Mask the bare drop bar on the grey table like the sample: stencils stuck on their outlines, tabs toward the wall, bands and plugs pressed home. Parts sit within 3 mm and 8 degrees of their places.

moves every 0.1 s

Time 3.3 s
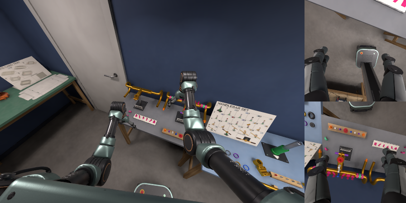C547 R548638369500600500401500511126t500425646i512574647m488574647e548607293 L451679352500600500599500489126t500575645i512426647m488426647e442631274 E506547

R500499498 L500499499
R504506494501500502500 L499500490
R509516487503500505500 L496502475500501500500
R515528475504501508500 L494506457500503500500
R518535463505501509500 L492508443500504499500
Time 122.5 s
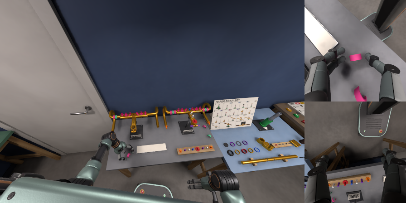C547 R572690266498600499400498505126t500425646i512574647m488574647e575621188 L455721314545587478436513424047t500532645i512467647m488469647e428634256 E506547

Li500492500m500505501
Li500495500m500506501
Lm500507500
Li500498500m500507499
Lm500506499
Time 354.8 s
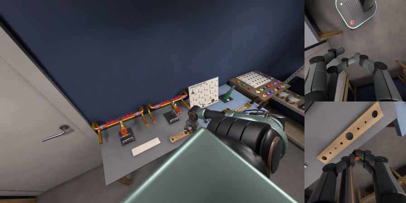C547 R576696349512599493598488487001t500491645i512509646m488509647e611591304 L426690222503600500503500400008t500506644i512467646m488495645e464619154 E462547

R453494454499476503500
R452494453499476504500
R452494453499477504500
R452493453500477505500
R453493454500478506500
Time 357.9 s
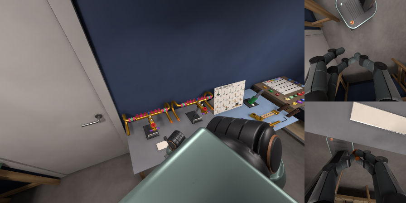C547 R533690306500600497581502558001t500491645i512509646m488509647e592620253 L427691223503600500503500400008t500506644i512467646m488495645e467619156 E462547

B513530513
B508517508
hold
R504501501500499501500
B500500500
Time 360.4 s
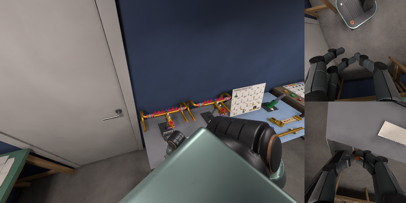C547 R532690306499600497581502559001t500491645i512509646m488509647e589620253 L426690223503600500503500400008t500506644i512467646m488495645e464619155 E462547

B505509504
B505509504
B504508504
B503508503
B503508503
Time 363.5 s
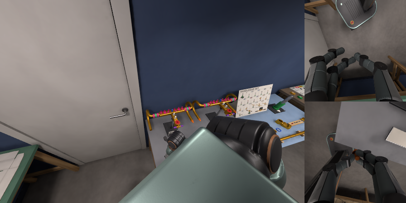C547 R532690306499600497581502559001t500491645i512509646m488509647e588620253 L426690223503600500503500400008t500506644i512467646m488495645e464619155 E462547

R492505510503508507500
R484511522507517515500
R476517533511525523500
R472520538514530528500
R471520539515532532500
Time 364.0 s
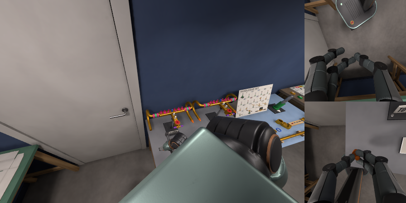C547 R521698321469593519593525528001t500491645i512509646m488509647e592618256 L426690222503600500503500400008t500506644i512467646m488495645e463619154 E462547

R475517534516530532500
R478514529517528532500
R481513525518528531500
R483511521517526528500
R485510518516523525500
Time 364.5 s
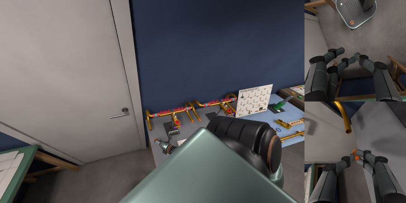C547 R510704336448557563574567500001t500491645i512509646m488509647e582622249 L426690223503600500503500400008t500506644i512467646m488495645e464619155 E462547

R486509518515523524500
R486509518516524524500
R486508519515525523500
R485507518514524522500
R487506515512521518500
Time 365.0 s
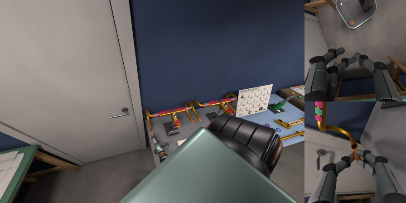C547 R503707346465518592539592497001t500491645i512509646m488509647e557633254 L426690223503600500503500400008t500506644i512467646m488495645e464619155 E462547

R491504511509516514500
R495502508505511510500
R498501505503507506500
R499500502502504503500
hold
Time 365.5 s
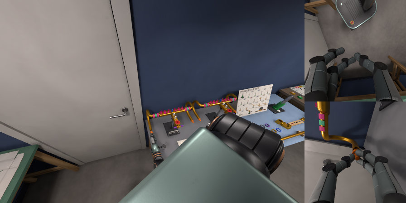C547 R501708349478506597527596500001t500491645i512509646m488509647e544636264 L426690223503600500503500400008t500506644i512467646m488495645e464619155 E462547

hold
hold
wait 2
R502501500
hold
R501500501
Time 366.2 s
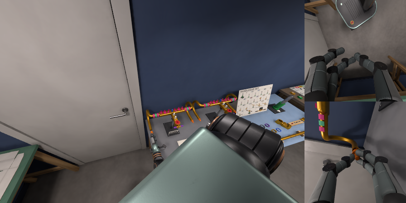C547 R502708349478507597527596500001t500491645i512509646m488509647e544636264 L426690223503600500503500400008t500506644i512467646m488495645e464619155 E462547

hold
hold
R500499503498498500500
R500499507497495499500
R500499508
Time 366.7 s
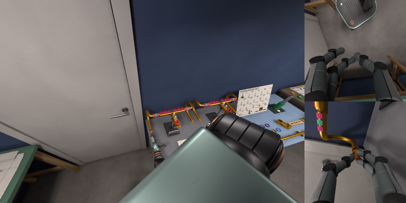C547 R502708350475509596527596498001t500491645i512509646m488509647e546636264 L426690223503600500503500400008t500506644i512467646m488495645e464619155 E462547

R499499507499498500500
R499499506
R499499507
R498499509
R498500510
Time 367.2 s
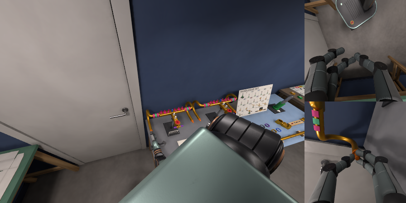C547 R501708354473510596527596498001t500491645i512509646m488509647e546636266 L426690223503600500503500400008t500506644i512467646m488495645e464619155 E462547

R498500507
R500499504
R500499501
hold
Rt500499501i500501501m500501499
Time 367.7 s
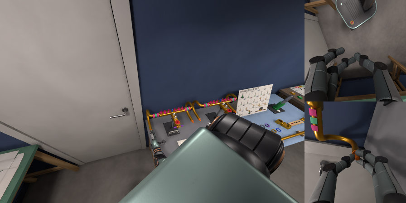C547 R500708356473510596527596498000t500492645i512509646m488509647e545636268 L426690223503600500503500400008t500506644i512467646m488495645e464619155 E462547

Rt500498501i500502501m500503499
R500499502i500503501m500502497
R500499504
R499500507m500500499
R498500511t500501500m500499501
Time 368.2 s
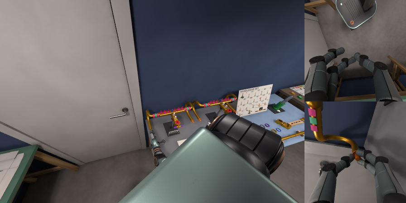C547 R500708357473510596527596498003t500490646i512510646m488511645e545636268 L426690223503600500503500400008t500506644i512467646m488495645e464619155 E462547

R497499515t500502499m500498503
R496499520t500503498i500502502m500496503
R495499524
R494498525t500503500i500502502m500501500
Rt500504500i500505503
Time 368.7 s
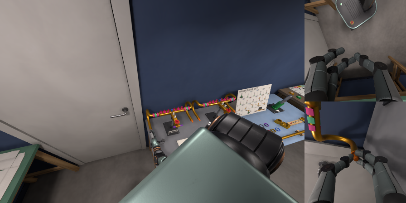C547 R499709360473511596528596497001t500489645i512507645m488508646e543636274 L426691224502600501503501400008t500506644i512467646m488495645e463619158 E462547

Rt500506500i500507504m500505500
Rt500507501i500509505m500505501
R495498522t500505501i500507504m500503501
R498499511t500501500i500501501m500499500
R501499500t500497499i500499499m500497499
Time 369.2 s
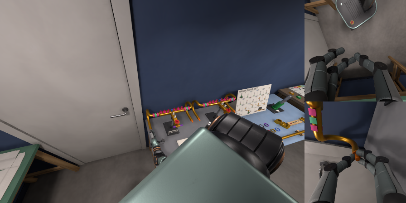C547 R499708360474510596527596498002t500493646i512510646m488513647e543636273 L426691224503600501503500400008t500506644i512467646m488495645e464620159 E462547

R502500497t500495499i500500499m500499499
Rt500494499i500502499m500501499
R502498495t500494500i500505500m500504500
R501498494t500490500i500510501m500510500
R501500497m500510500
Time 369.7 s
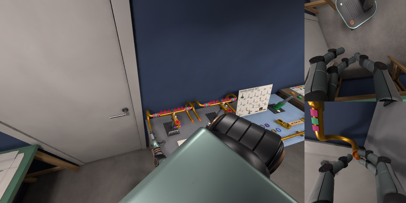C547 R500708356473510596527596498014t500484645i512514645m488516646e545636268 L426690223503600500503500400008t500506644i512467646m488495645e464619155 E462547

Ri500506501m500506500
Rm500502500
Rm500499500
hold
Ri500501500
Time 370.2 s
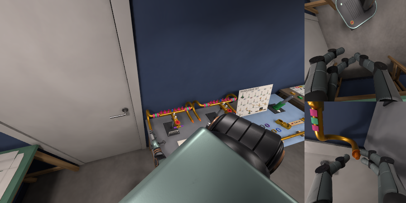C547 R500708355473510596527596498025t500478645i512520646m488521646e546636267 L426690223503600500503500400008t500506644i512467646m488495645e464619155 E462547

hold
R500499499
hold
hold
hold
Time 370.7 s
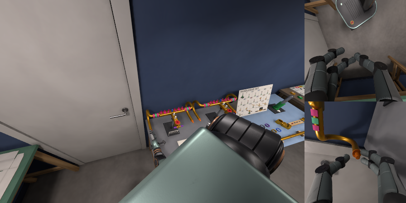C547 R500708355473510596527596498025t500478645i512521646m488521646e546636266 L426690223503600500503500400008t500506644i512467646m488495645e464619155 E462547

R502500494t500491500i500510500m500509500
R504499488500499498500t500482500i500518500m500518500
R508497479500492485500t500483500i500517500m500517500
R511493475500484471500t500489500
R513491477501478463500
